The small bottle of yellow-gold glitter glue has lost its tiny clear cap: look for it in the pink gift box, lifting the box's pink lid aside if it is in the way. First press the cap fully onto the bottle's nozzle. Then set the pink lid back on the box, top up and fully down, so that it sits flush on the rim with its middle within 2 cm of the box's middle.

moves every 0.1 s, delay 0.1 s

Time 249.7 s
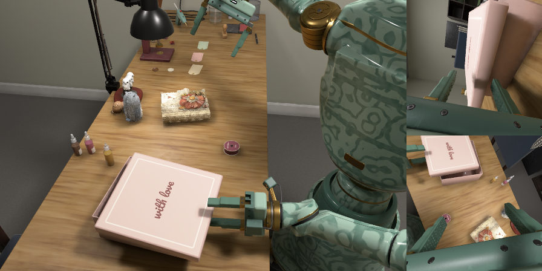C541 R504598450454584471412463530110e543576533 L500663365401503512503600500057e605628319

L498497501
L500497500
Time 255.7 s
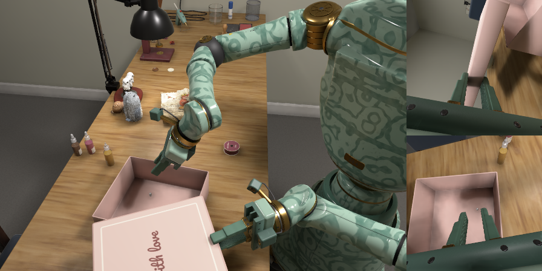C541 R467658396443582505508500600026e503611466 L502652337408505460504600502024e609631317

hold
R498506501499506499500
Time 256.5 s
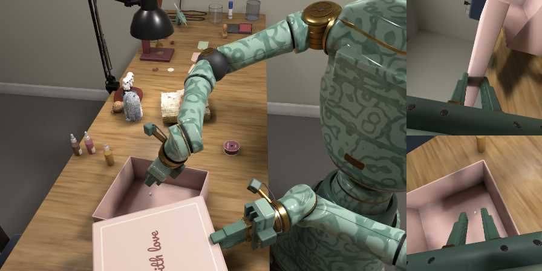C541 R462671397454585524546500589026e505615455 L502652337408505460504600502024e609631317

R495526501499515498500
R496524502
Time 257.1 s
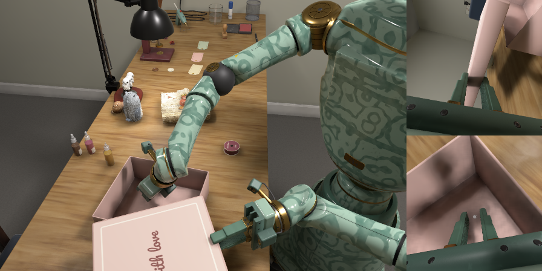C541 R459685397461587531562500579008e509620446 L502652337408505460504600502024e609631317

hold
hold
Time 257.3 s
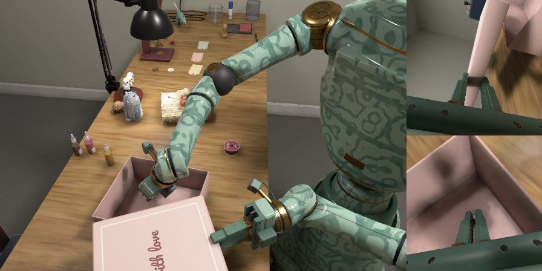C541 R459685397460586530562501579006e509621446 L502652337408505460504600502024e609631317

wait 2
R501492499
R502481499
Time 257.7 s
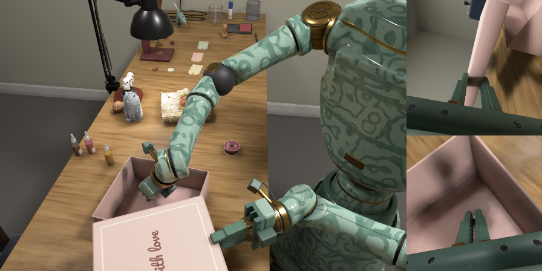C541 R459685397460586530562501579006e509621446 L502652337408505460504600502024e609631317

R502467498500497500500
R503459498501493500500
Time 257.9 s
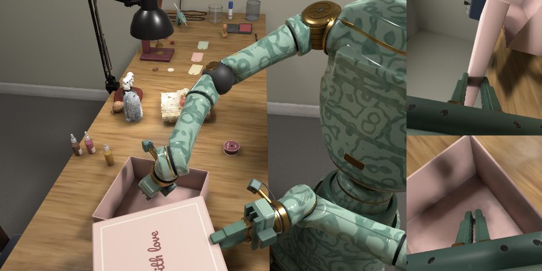C541 R460680397460587530561501579006e507618448 L502652337408505460504600502024e609631317

R502452497501488501500
R500451498501484501500
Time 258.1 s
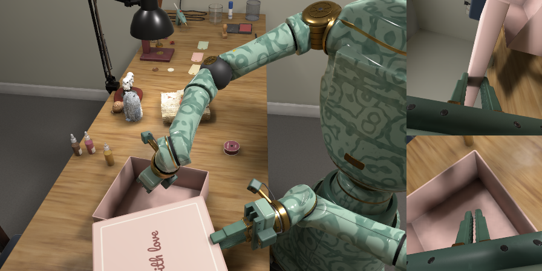C541 R460674396459586528558501582006e506616449 L502651337408505460504600502024e609631317

R493458506501484501500
R484469517501485501500
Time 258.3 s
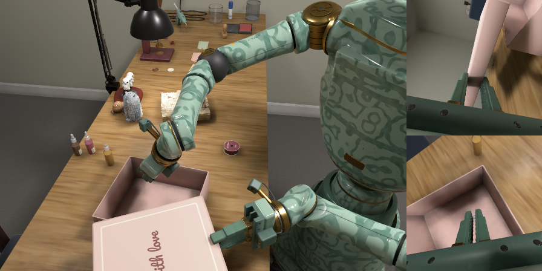C541 R460661396454586522545501589006e503611456 L502652337408505460504600502024e609631317

R473483530500487500500e494489535
R465494538499490499500
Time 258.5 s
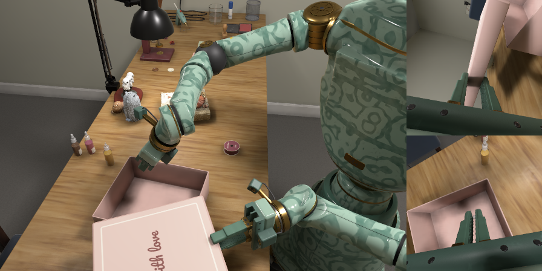C541 R457657399452585520538500592006e503610459 L502652337408505460504600502024e609631317

R462499541499491499500
R463501540499492500500
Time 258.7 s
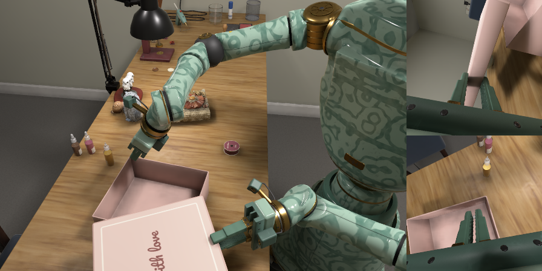C541 R448656409452586515529500596006e502608470 L502652337408505460504600502024e609631317

R467502537500495500500
R471505534500497500500
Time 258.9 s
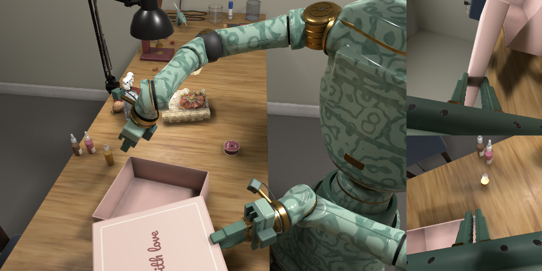C541 R440656417451587512524500597006e503608475 L502652337408505460504600502024e609631317

R477506526
R484504519
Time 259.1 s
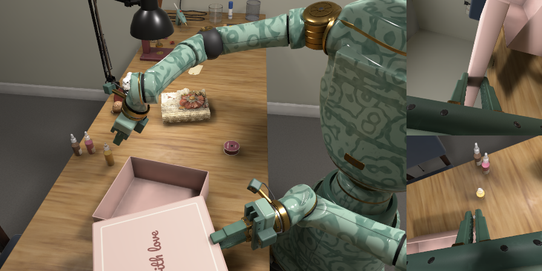C541 R436657422452587511523500597006e503608477 L502651337408505460504600502024e609631317

R492502509
hold
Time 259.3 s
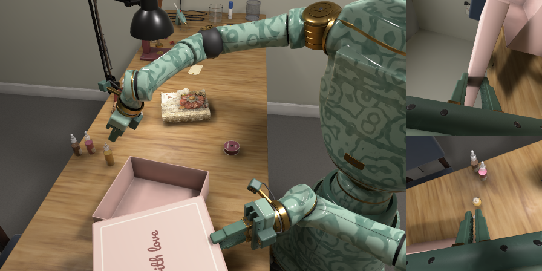C541 R432658427452587511522500597006e503608478 L502652337408505460504600502024e609631317

R501500500
hold
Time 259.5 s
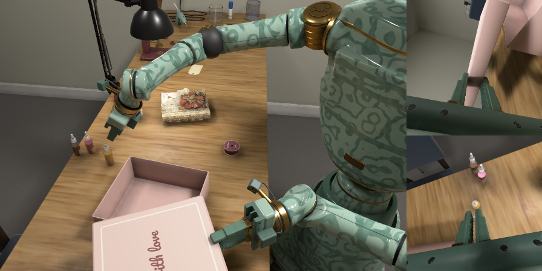C541 R431659427451587511522500597006e503608478 L502652337408505460504600502024e609631317

hold
R498500501
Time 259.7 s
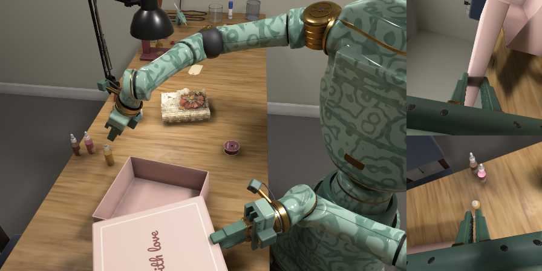C541 R431659427451587511522500597006e503608478 L502652337408505460504600502024e609631317

R496501502
R496501501
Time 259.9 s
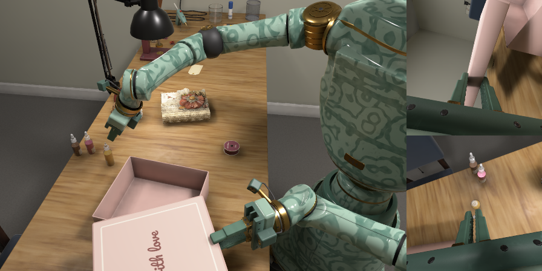C541 R431659428451587511522500597006e503608478 L502652337408505460504600502024e609631317

R496501501
R495501502500500501500
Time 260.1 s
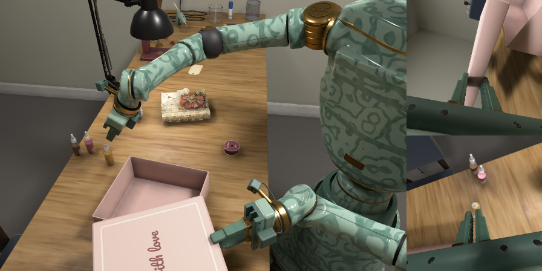C541 R430659428452587511522500597006e503608478 L502652337408505460504600502024e609631317

R495501502
R496502502
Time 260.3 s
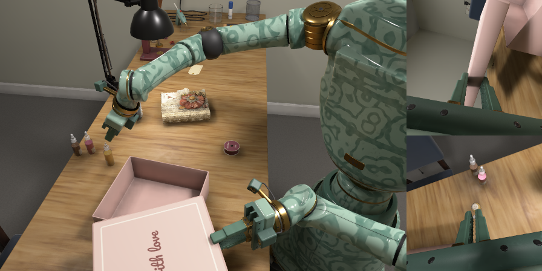C541 R429660428451587511522500597006e503608477 L502652337408505460504600502024e609631317

R496502502
R495501502
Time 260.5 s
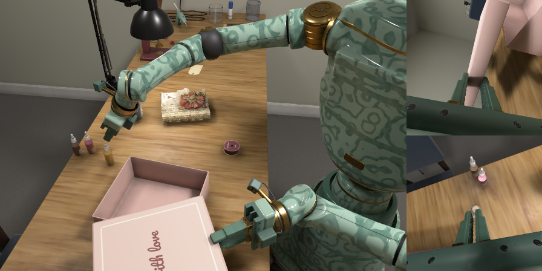C541 R428660428451586511522500597006e503609477 L502652337408505460504600502024e609631317

R495501502
R495501501
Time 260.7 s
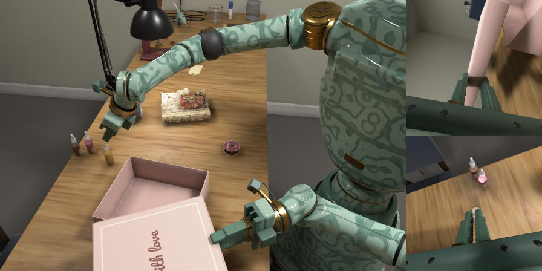C541 R427661429451586511522500597006e503609476 L502652337408505460504600502024e609631317

R496501501
R496501501
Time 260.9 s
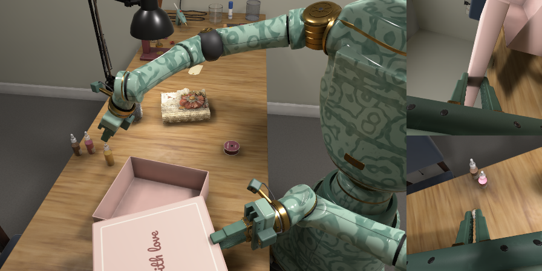C541 R425661429451586511522500597006e503609475 L502652337408505460504600502024e609631317

R496502502
R498503501
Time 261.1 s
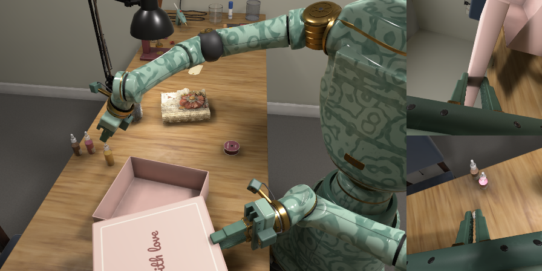C541 R424661429451586511522500597006e503609475 L502652337408505460504600502024e609631317

R499504501
R500505501
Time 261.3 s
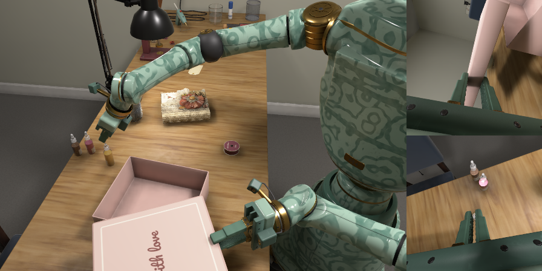C541 R424662430451586511522500597006e503609474 L502652337408505460504600502024e609631317

R501505500
R501505500
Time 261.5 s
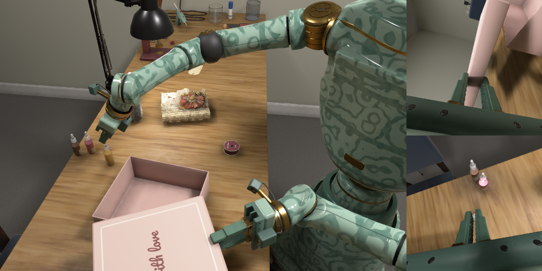C541 R424664430451586511522500597006e503610474 L502652337408505460504600502024e609631317

R500504500
R500503500
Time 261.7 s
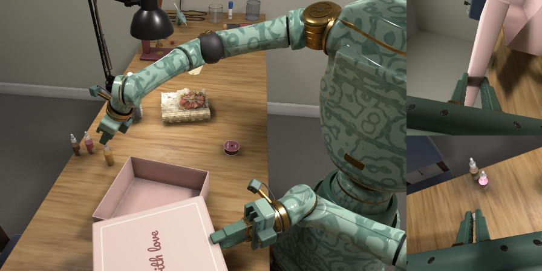C541 R424665430451586511522500597006e503610474 L502652337408505460504600502024e609631317

R501503500
R501503500
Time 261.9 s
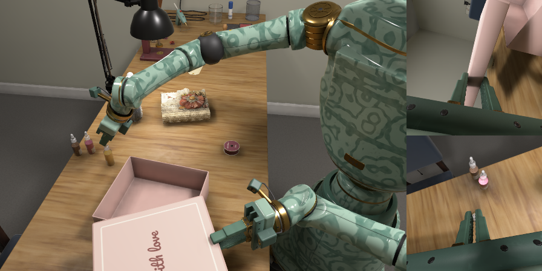C541 R424665430451586511522500597006e503611473 L502652337408505460504600502024e609631317

R501504501
R501505501
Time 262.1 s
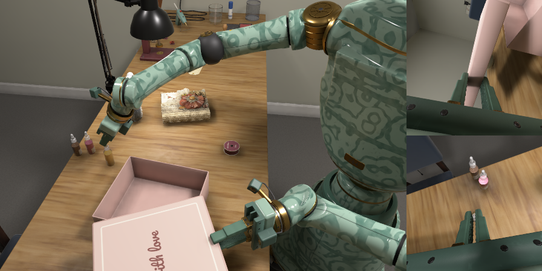C541 R424666429450586511522500597006e503611474 L502651337408505460504600502024e609631317

R501506501
R500507501
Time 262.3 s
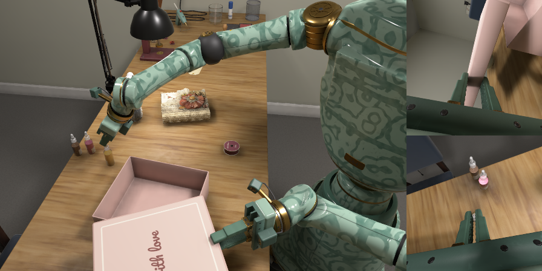C541 R424666430450586511522500597006e503611474 L502651337408505460504600502024e609631317

R500500500500500500500
hold
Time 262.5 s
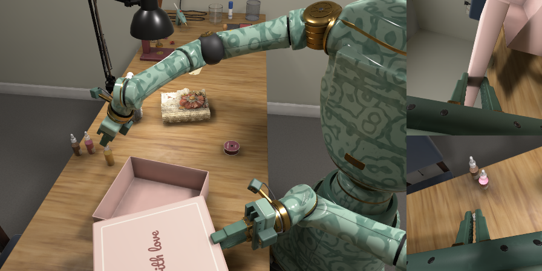C541 R424666429450586511522500597006e503611474 L502652337408505460504600502024e609631317

hold
hold
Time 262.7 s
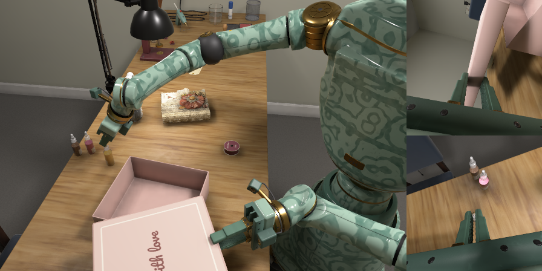C541 R424666429450586511522500597006e503611474 L502652337408505460504600502024e609632317

hold
hold
R501500501500500499500
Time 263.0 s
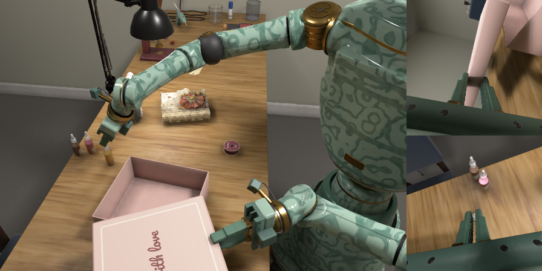C541 R424666429450586511522500597006e503611474 L502651337408505460504600502024e609631317

R501498501
R500496501
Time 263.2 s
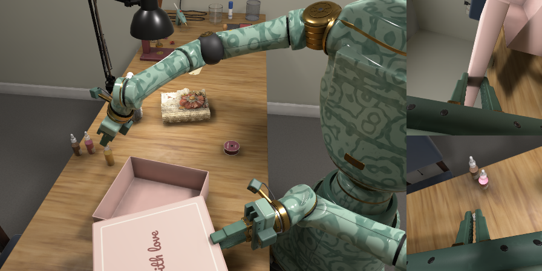C541 R424666430451586511522500597006e503611474 L502651337408505460504600502024e609631317

R500495500
R500494500
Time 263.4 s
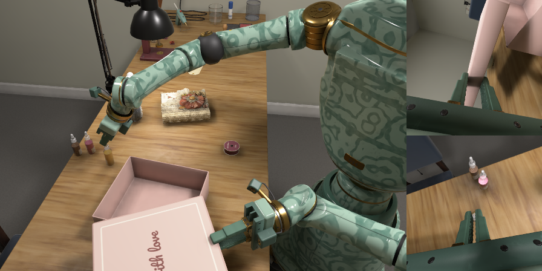C541 R424665430451586511522500597006e503611474 L502652337408505460504600502024e609631317

hold
hold
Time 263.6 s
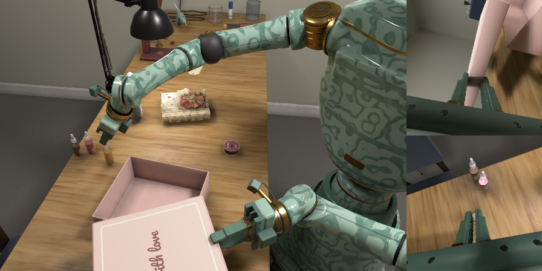C541 R424664430451586511522500597006e503610474 L502651337408505460504600502024e609631317

hold
R501499500
hold
R501501500
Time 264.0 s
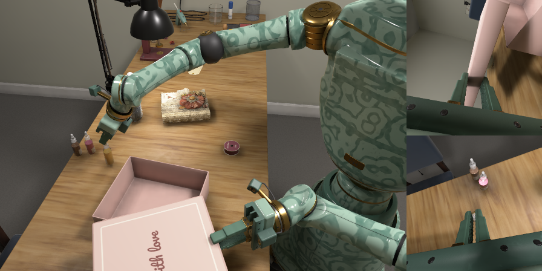C541 R424664430451586511522500597006e503610474 L502652337408505460504600502024e609631317

R501504500
R500504500
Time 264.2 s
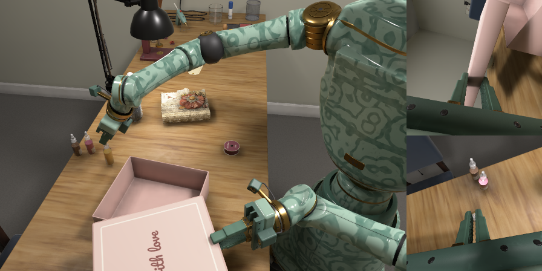C541 R424665430451586511522500597006e503610474 L502652337408505460504600502024e609631317

R500503500500500500510
R501501500500500500509
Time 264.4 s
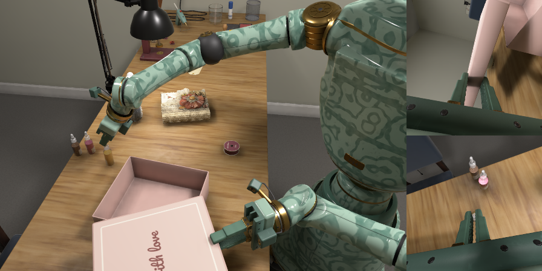C541 R424666430451586511522500597008e503611473 L502652337408505460504600502024e609631317

hold
hold
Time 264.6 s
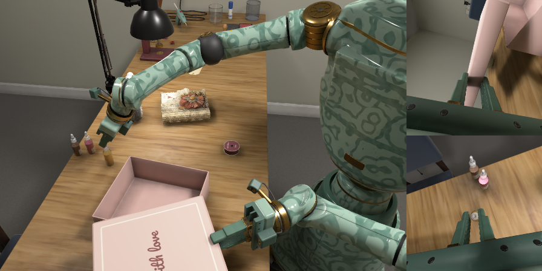C541 R424666429451586511522500597015e503611473 L502652337408505460504600502024e609631317

R500500501500500500514
hold
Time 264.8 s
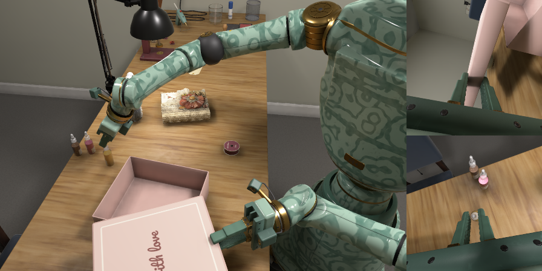C541 R424666429451586511522500597015e503611473 L502652337408505460504600502024e609631317

hold
R501499500
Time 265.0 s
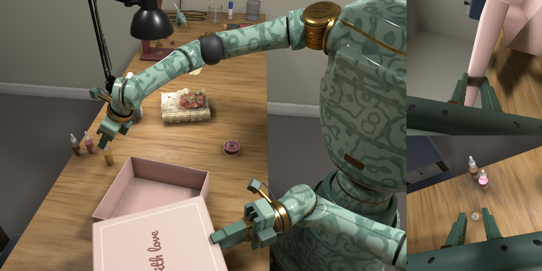C541 R424666430451586511522500597029e503611473 L502652337408505460504600502024e609631317

R501497500
R502490500
R504481500
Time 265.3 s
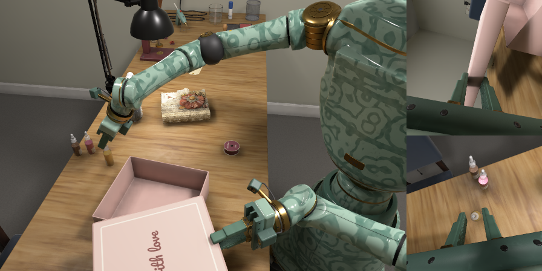C541 R424665430451586511522500597029e503610474 L502652337408505460504600502024e609631317

R508471501
R512465504
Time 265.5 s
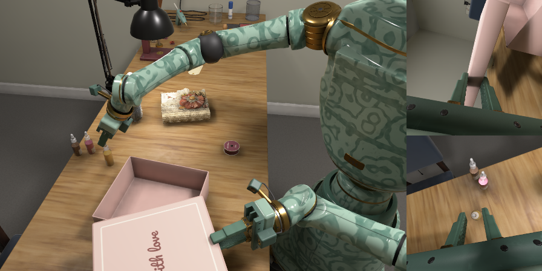C541 R424662429451586511522500597029e503610475 L502652337408505460504600502024e609631317

R520465508
R526468513
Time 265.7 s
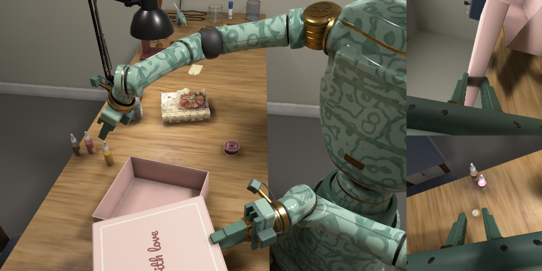C541 R427655430451586511522500597029e503607478 L502652337408505460504600502024e609631317

R525474513
R520481511
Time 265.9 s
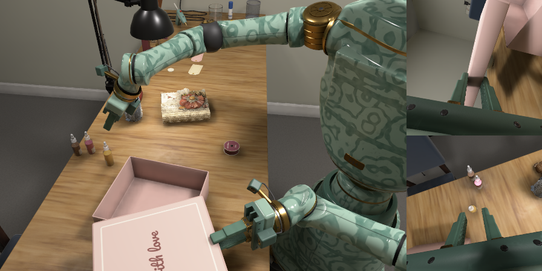C541 R433647433450586511522500597029e504604487 L502652337408505460504600502024e609631317

R512490506
hold
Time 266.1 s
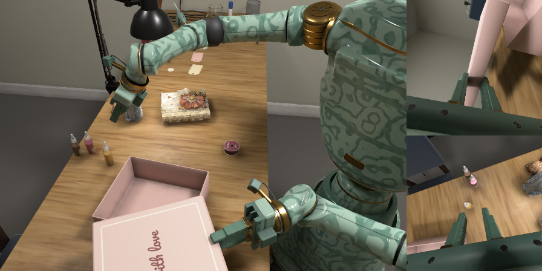C541 R436644435450586511522501597029e505603489 L502651337408505460504600502024e609631317

hold
R501500500500499500500
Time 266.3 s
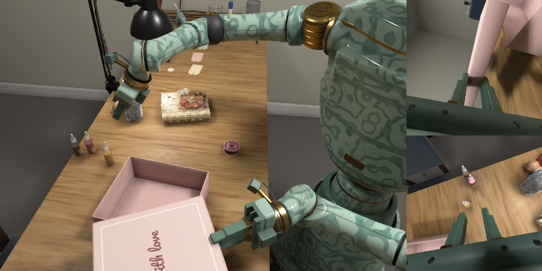C541 R437643435451586511522500597029e505603490 L502652337408505460504600502024e609631317

R501499501
R501499501500500500500
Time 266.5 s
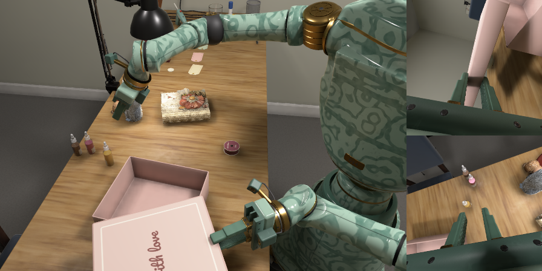C541 R437643435451586511522500598029e505603490 L502652337408505460504600502024e609631317

L500499502500501500500
L496500511500505500500
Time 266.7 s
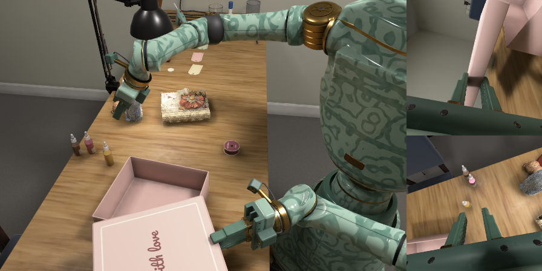C541 R437643436451586511522500598029e505603490 L502652337408505460504600502024e609631317

L492500522500510500500
L487500534500516501500
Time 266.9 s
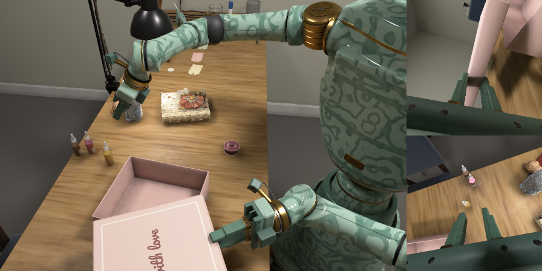C541 R437643435451586511522500598029e505603490 L501652339407505463505600502024e608631317

L483501543500520500500
L482501547499521500500
